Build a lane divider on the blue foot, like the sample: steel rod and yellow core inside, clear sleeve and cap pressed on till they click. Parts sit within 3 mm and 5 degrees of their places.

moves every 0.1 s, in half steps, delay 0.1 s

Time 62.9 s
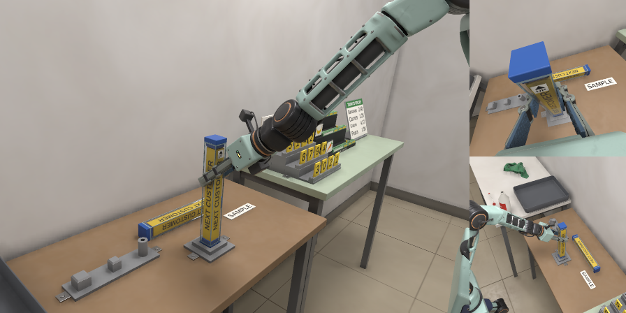C519 R490581446443566548564500576037e588471395

R501500503
R500500504498500499500
R500500506496500499500
R500500506
hold
R502500501500500500500
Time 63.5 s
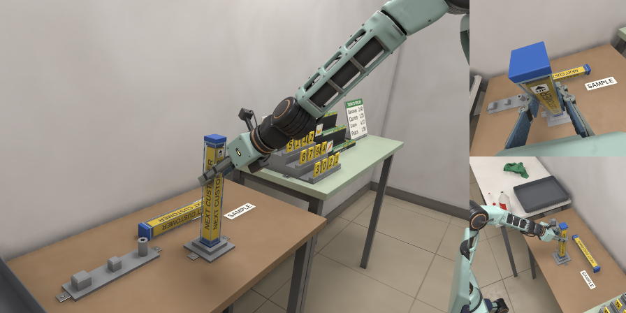C519 R490581447443567547564502576037e588471395

R501500498502500501500
R501500496
R500500496504500500500
R500500496
R501500498
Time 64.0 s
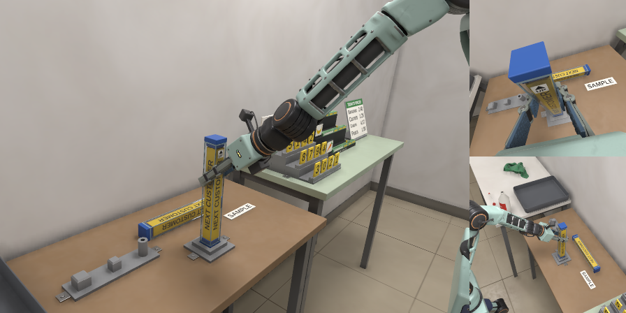C519 R490581446443566548564500576037e588471395

hold
hold
R501500498
hold
hold
hold
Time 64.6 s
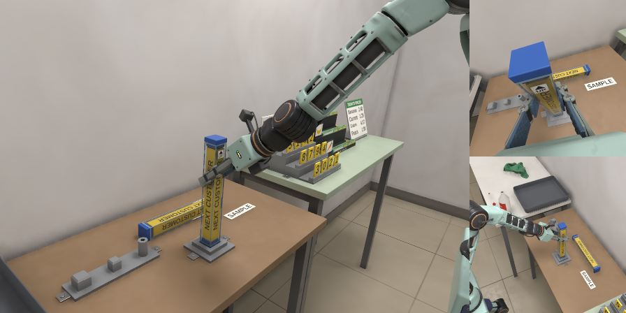C519 R490581446442566548564500576037e588471395

R501500503
R502500505497500501500
R502500507
R502500507497500501500
hold
hold
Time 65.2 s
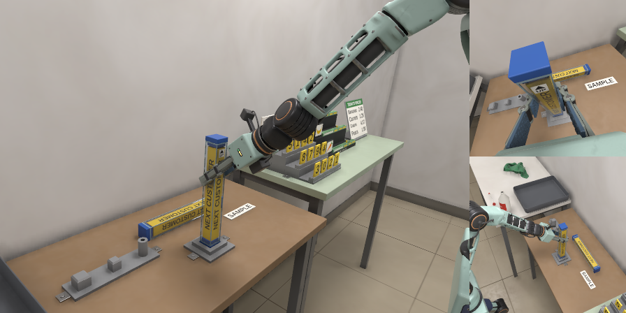C519 R491581448442567546564503576037e589471396

R499500497503500499500
R498500495
R500500496503500499500
R500500496503498499500
hold
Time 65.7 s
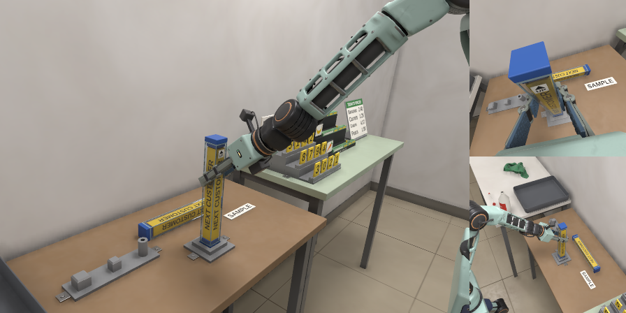C519 R490581447442566548564501577037e588471395

R501500498
hold
hold
R500500500
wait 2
R502500501
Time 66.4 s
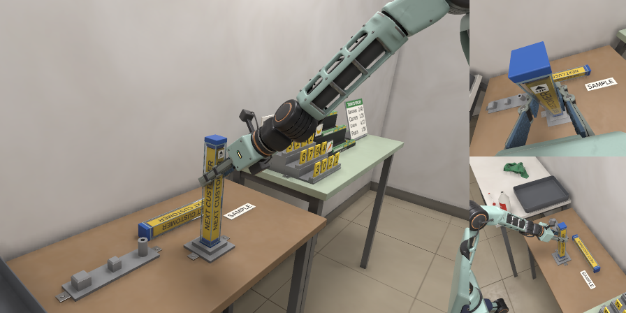C519 R490581446442566548564501577037e588471395

R506500502499500502500
R507500503499502504500
R507500503499500504500
hold
hold
